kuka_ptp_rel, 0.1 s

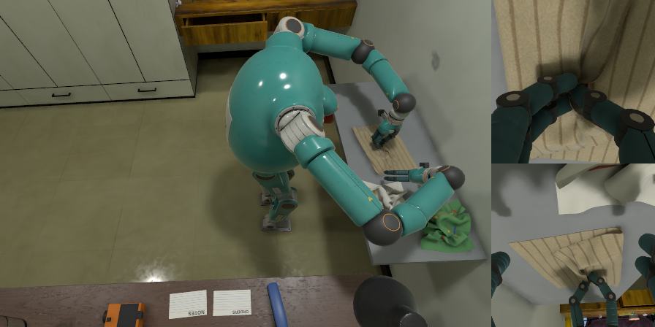R joints 55 73 -53 99 -71 66 29, 446 -234 903, -1 53 -85, -100 0 1, 119, tips 0 -69 145, 12 68 147, -12 67 147. L joints 80 19 -69 86 -106 90 93, 414 -56 863, -1 -2 -100, 97 23 -1, 0, tips 0 7 146, 12 -5 148, -12 -5 147. Torso joints 483. Base. Camera -124 -741 1840, -3 53 -85, 100 -2 -5

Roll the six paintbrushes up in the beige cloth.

R: GRIP(118.8)
L: PTP_REL {A1 0.07, A2 -0.04, A3 0.02, A4 -0.41, A5 0.04, A6 -0.07, A7 -0.34}
L: GRIP(29.9)
L: SET_thumb({thumb_x 0.0, thumb_y 26.0, thumb_z 4.5})
L: SET_index({index_x 0.0, index_y -26.0, index_z 3.0})
L: SET_middle({middle_x 0.0, middle_y -22.5, middle_z 3.5})
